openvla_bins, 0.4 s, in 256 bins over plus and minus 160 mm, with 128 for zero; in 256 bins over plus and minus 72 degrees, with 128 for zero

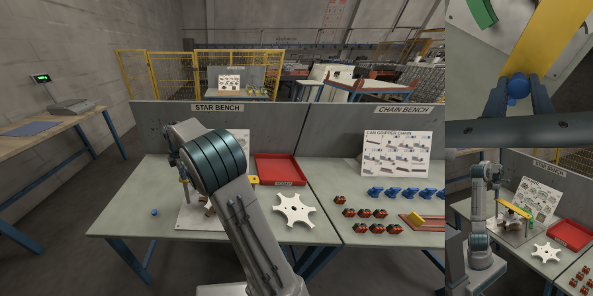R -182 126 686, 0 83 56, 55 47 -70, 26. Base. Camera 689, 0 -83 -56

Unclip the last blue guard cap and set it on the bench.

128 106 113 128 128 128 33 128 128 128
